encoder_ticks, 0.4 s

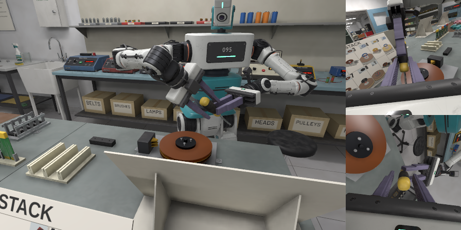R joints 91 56 -84 77 137 -90 1, 477 -212 212, -19 72 -67, -30 61 74, 56. L joints 60 21 -77 106 -148 21 26, 470 -192 201, 35 -92 -16, -94 -34 -10, 30. Torso joints 386. Base. Camera 1046 -474 463, -89 20 -41, 22 97 -1
3080,2681,1088,2922,3601,1029,2061,56,2731,2292,1172,3259,365,2282,2344,30,386,0,0,2048

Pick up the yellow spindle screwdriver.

3079,2681,1088,2922,3601,1029,2062,20,2731,2292,1173,3260,364,2282,2344,0,386,0,0,2048
